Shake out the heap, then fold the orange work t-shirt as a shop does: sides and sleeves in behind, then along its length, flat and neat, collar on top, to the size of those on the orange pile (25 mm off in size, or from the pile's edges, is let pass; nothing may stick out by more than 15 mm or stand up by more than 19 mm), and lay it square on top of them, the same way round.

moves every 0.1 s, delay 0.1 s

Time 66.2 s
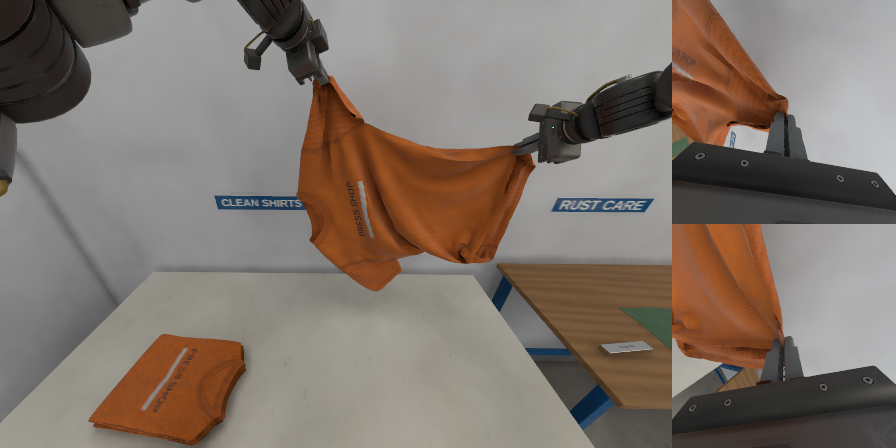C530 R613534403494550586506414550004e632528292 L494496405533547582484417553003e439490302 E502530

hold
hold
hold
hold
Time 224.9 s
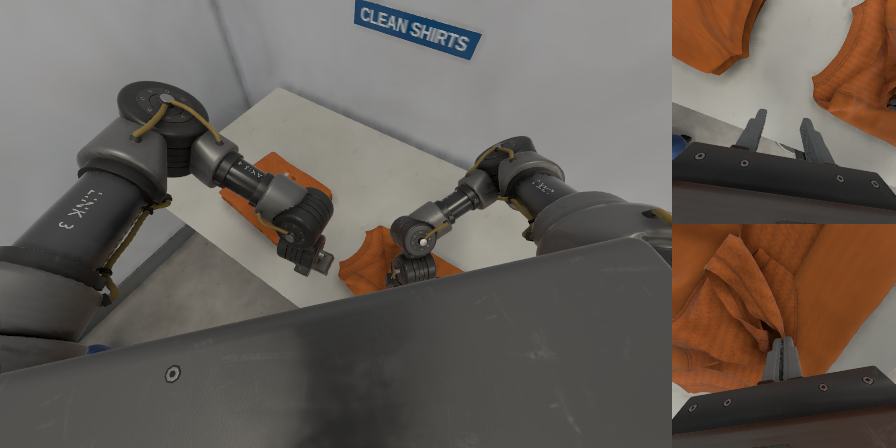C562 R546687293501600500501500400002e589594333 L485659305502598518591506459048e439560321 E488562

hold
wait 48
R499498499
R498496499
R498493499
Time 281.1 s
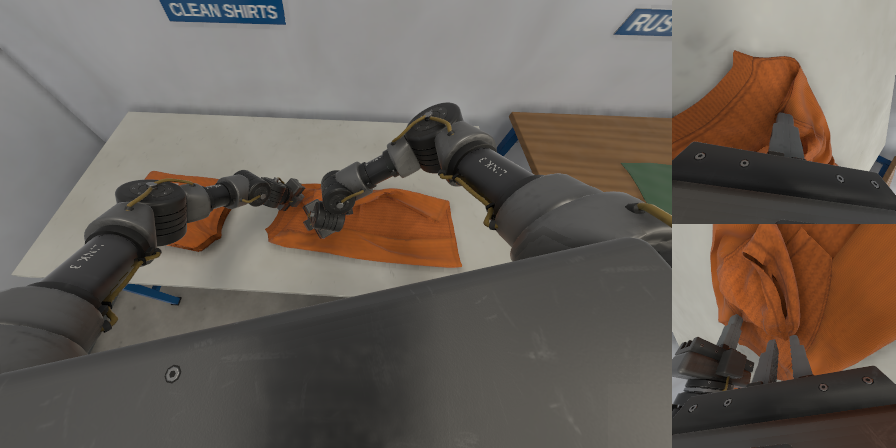C562 R480679350472586542548550428018e550582341 L467689382528582550567446551000e417594308 E488562

L500502500
hold
hold
R499505501500500500496
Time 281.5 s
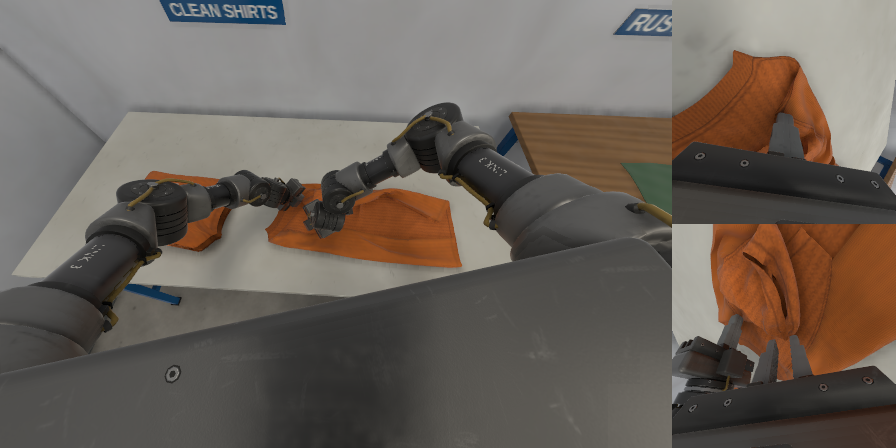C562 R480679350472586542548550428018e550582341 L467689382528582550568446550000e417594308 E488562

R498510502500500500495
R497512503
R497512503
R497511504
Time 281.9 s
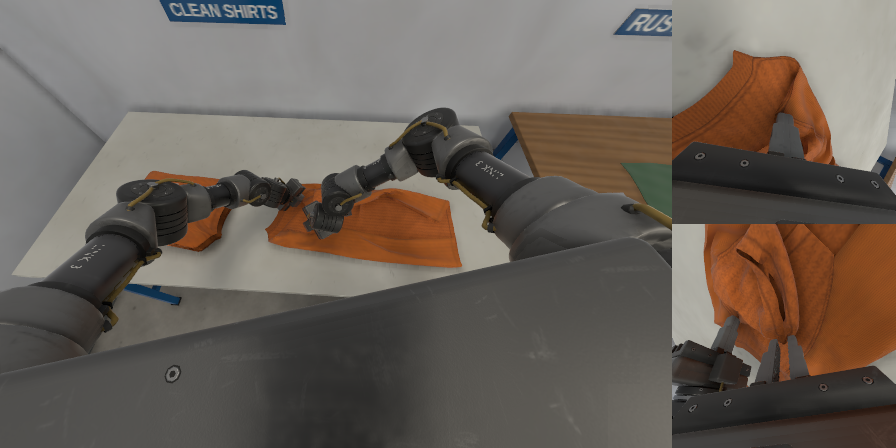C562 R479683351472586542548550428013e548585340 L467689382528582550568446550000e417594308 E488562

R497510505
R497506504
R499502502
R500500500
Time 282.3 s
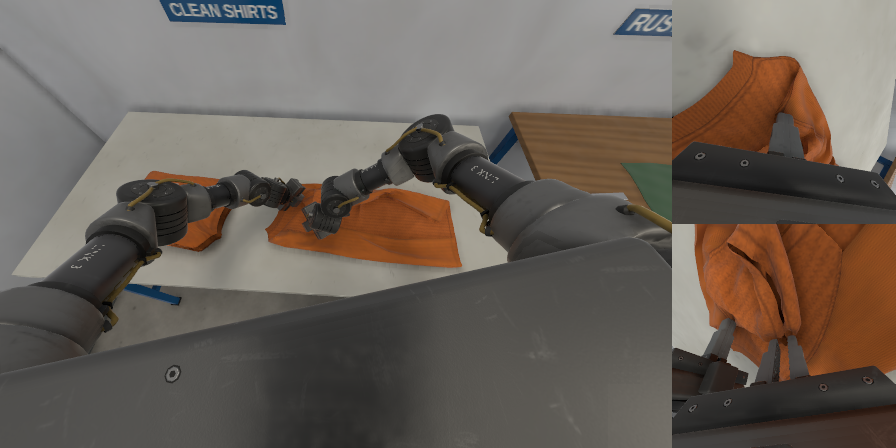C562 R478686352472586542548550428013e547587339 L467689382528582550568446550000e417594308 E488562

hold
hold
R500501501
R499503501500500499487
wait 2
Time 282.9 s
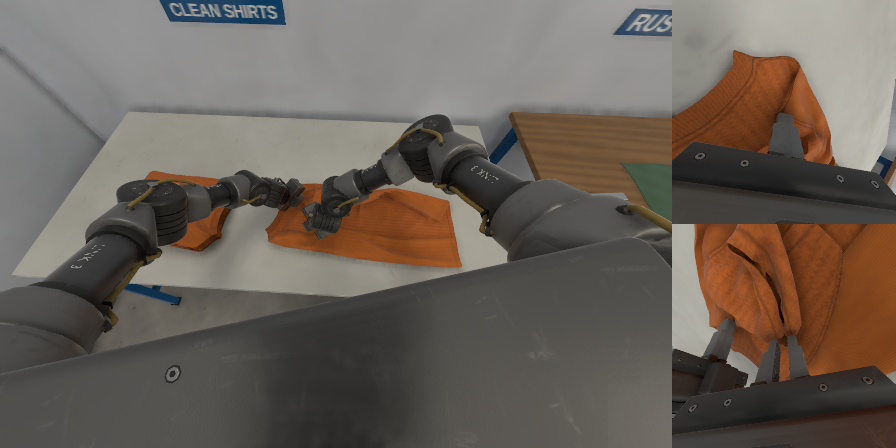C562 R478687352472587542548550428013e547587339 L467689382528582550568446550000e417594308 E488562

hold
hold
hold
hold
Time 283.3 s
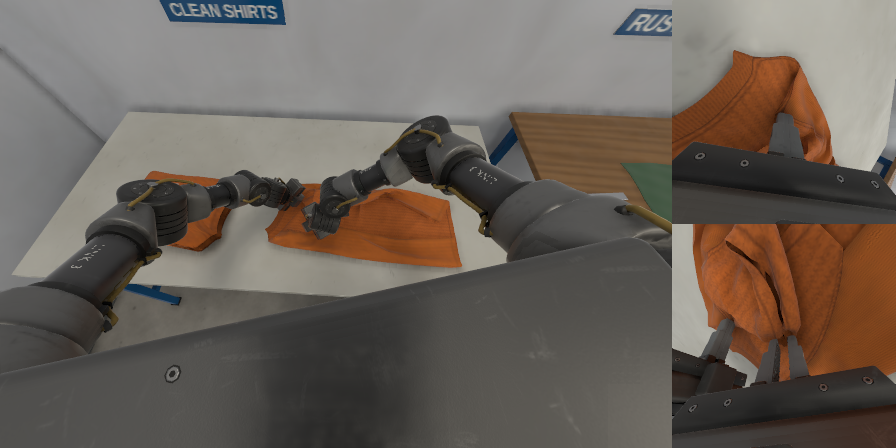C562 R478687352473587542548550428002e547587339 L467689382528582550568446550000e417594308 E488562

hold
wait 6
R501495497
R501491494499500501500
R502488490500500501500
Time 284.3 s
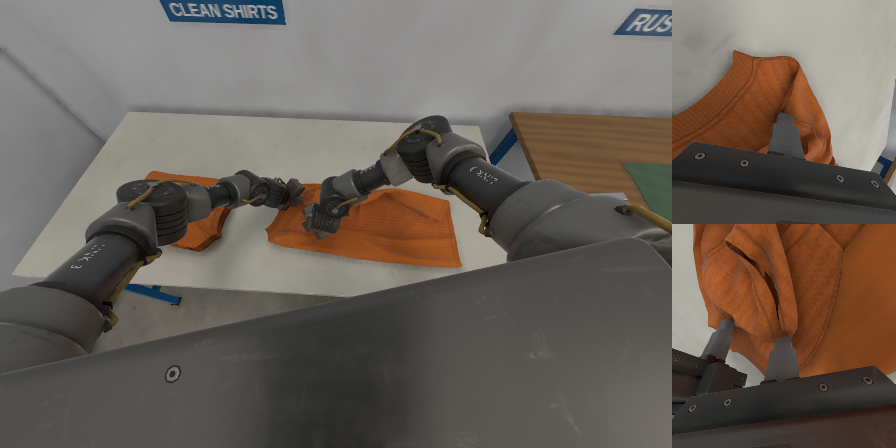C562 R478685351473587542548550428000e548586339 L467689382528582550568446550000e417594308 E488562

R503489488502501502500
R503491487504503503500e502500500
R504494488505505504500
R503497491505504503500
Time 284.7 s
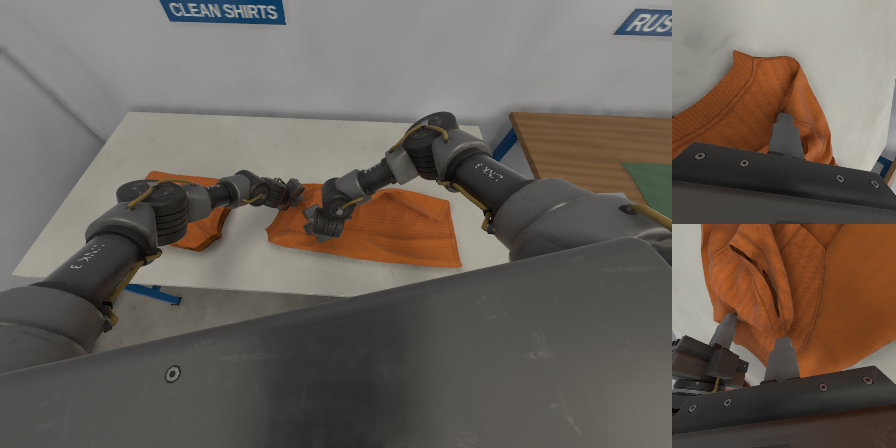C562 R479681347471584546545554429000e549586340 L467689382528582550568446550000e417594308 E488562

R503499494504503502500
hold
hold
hold
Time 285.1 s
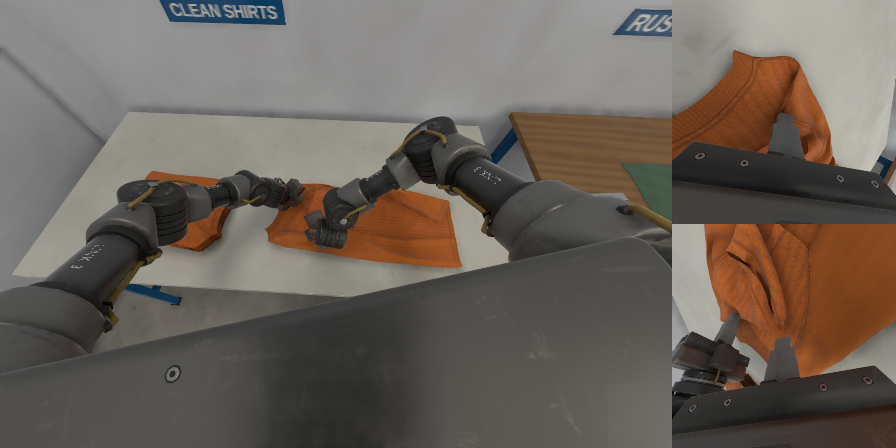C562 R480681344470581550540558430000e550588339 L467689382528582550568446550000e417594308 E488562

hold
hold
R499500501
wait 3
R507496501499501500500
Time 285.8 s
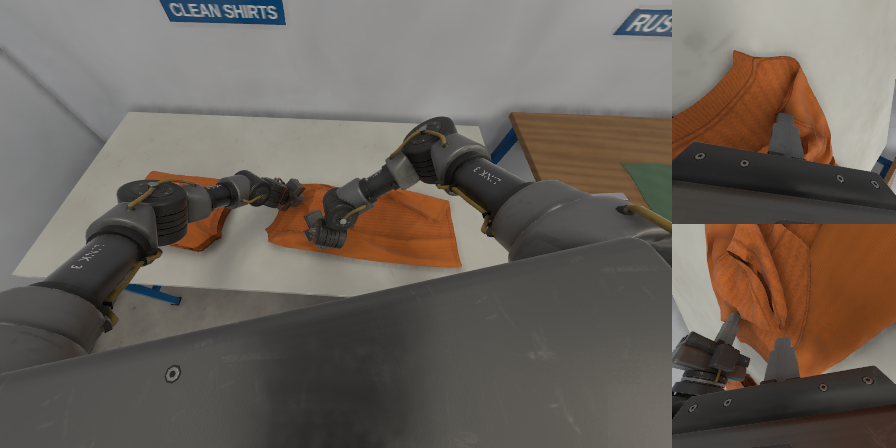C562 R480681345470581550540558430000e550588339 L467689382528582550568446550000e417594308 E488562

R516493502498502499500
R527488503496503498500e522489508
R536485504494503497500e529485509
R544483506493504497500e536481509
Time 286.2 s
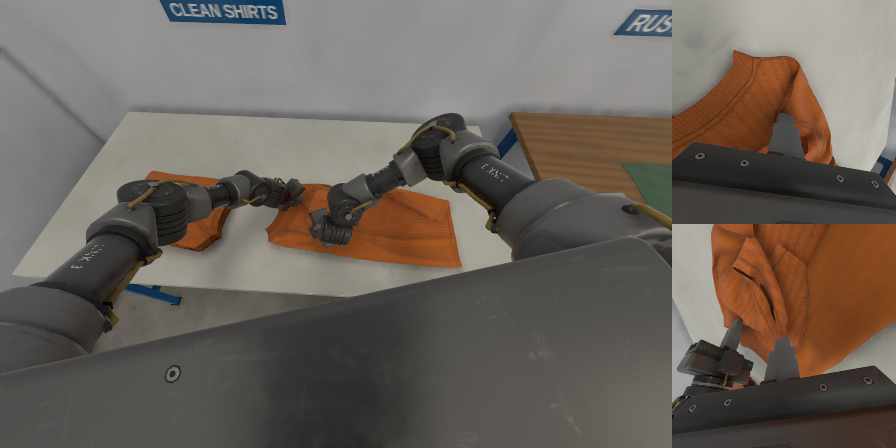C562 R488677345473584548539555426000e558584342 L467689382528582550568446550000e417594308 E488562

R551483507492505496500e541479508
R554488507491505496500e543479505
R554493507491505496500e545481502
R555498507492505496500e546484498
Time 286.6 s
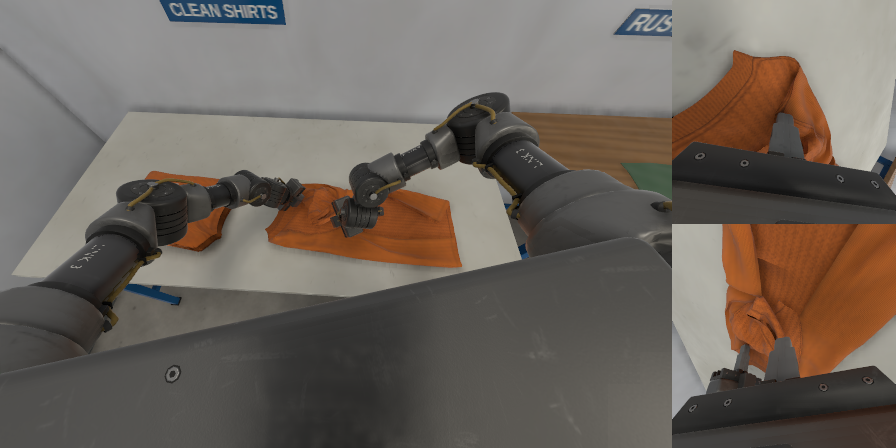C562 R508671348480590540537544418000e576576344 L467689382528582550568446550000e417594308 E488562

R555500507492506497500e547487494
R556501508491506497500e547488491
R556502508491505497500e545487489
R556502508492505497500e541488487
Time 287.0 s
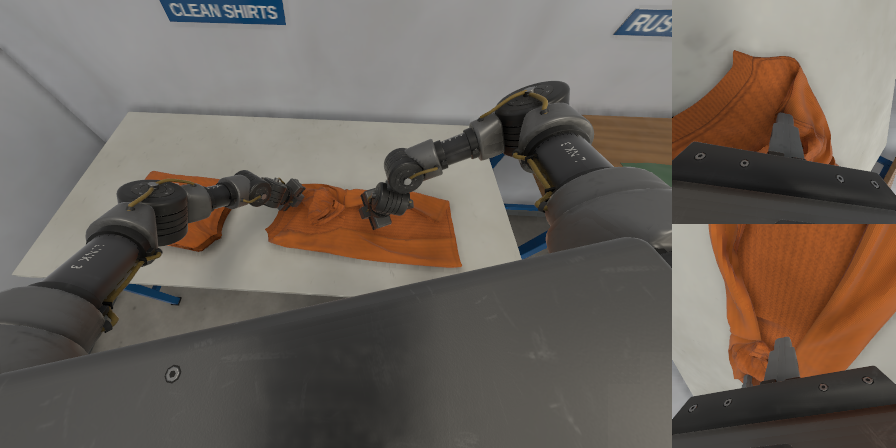C562 R531671351487595530532532411000e595570340 L467689382528582550568446550000e417594308 E488562

R555502508492506497500e539486487
R555503507491506497500
R556502508491506497500
R554503507492505497500
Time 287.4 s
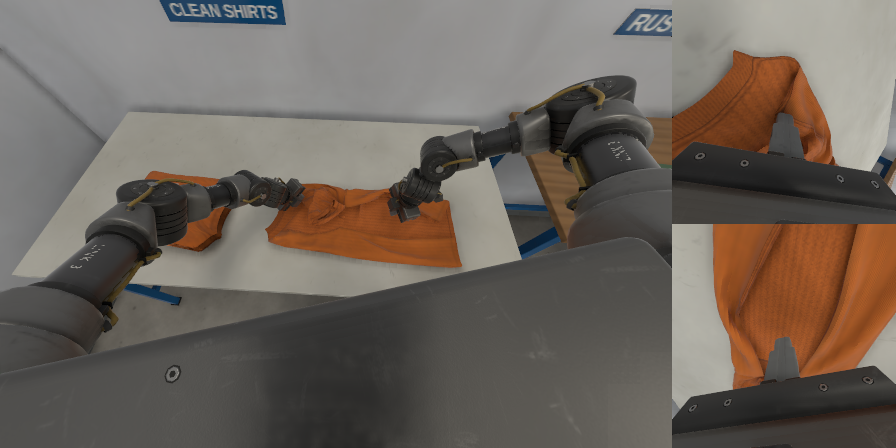C562 R554672354493598519525520405000e610566334 L467689382528582550568446550000e417594308 E488562

R553503506492506497500
R551506505492506498500e519495488
R548510504492506498500e515497490
R543517503493506498500e508505493
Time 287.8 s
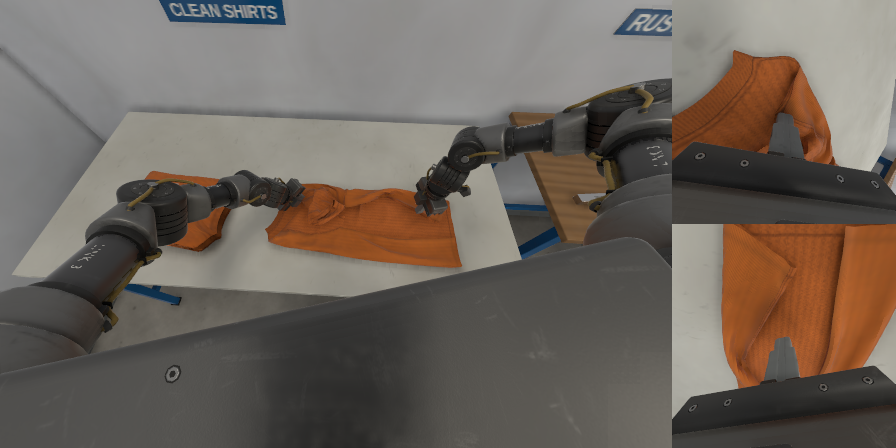C562 R575674356497600508518509402000e619563329 L467689382527582550568446550000e417594308 E488562

R537522502495506498500e504509495
R527521501496504499500
R518515501497503499500
R509508501
